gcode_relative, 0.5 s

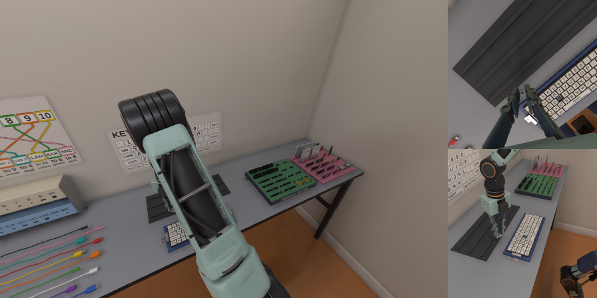R 533 -8 65, 0 0 -100, -60 -80 0, 15. Camera -7 84 716, 68 -47 -56, -57 -82 0

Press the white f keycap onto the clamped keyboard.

G91 G1 X-58.2 Y-22.4 Z-1.6 A0.1 B-0.2 C-33.1 S9.7
